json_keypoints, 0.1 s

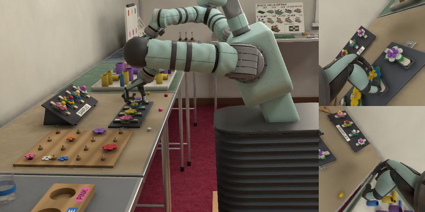R 548 -266 152, 0 0 -100, 98 18 0, 17, tips 14 18 90, 14 60 91, 6 36 62. L 530 -12 27, 2 -1 -100, -100 7 -3, 16, tips 14 -19 90, 14 -59 91, 5 -37 58. Base. Camera 205 1478 453, 15 -95 -28, -99 -14 -4
{"right": {"points": [548.1, -266.0, 271.6, 529.7, -269.4, 151.6, 566.6, -262.8, 151.6], "thumb": [13.8, 18.2, 90.2], "index": [13.9, 60.5, 91.0], "middle": [5.6, 36.1, 62.2]}, "left": {"points": [527.1, -10.9, 147.3, 511.8, -10.9, 26.9, 548.2, -13.4, 27.8], "thumb": [13.8, -19.2, 90.5], "index": [14.0, -59.2, 91.3], "middle": [5.2, -37.3, 58.2]}, "base": [0.0, 0.0, 0.000]}

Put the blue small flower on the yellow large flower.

{"right": {"points": [548.0, -266.0, 271.6, 529.9, -269.5, 151.6, 566.5, -262.9, 151.7], "index": [13.8, 60.5, 91.0], "middle": [5.6, 36.3, 61.7]}, "left": {"points": [527.7, -10.8, 157.2, 512.7, -10.8, 36.8, 548.7, -13.3, 37.7], "thumb": [13.9, -19.5, 90.1], "index": [13.7, -59.4, 91.3], "middle": [5.2, -36.7, 61.2]}, "base": [0.0, 0.1, 0.000]}
